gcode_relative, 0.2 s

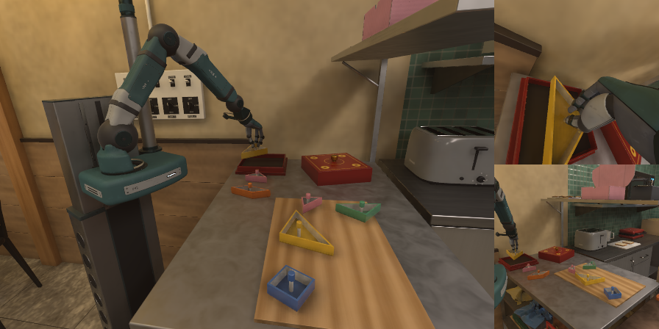R 165 580 124, 1 3 -100, 20 98 3, 6, tips 15 35 124, 22 54 125, 4 58 125. Base. Camera 866 -381 431, -58 74 -32, 79 61 -4

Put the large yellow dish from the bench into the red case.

G91 G1 X-19.0 Y7.9 Z-3.7 A0.3 B0.3 C2.2 S0.0
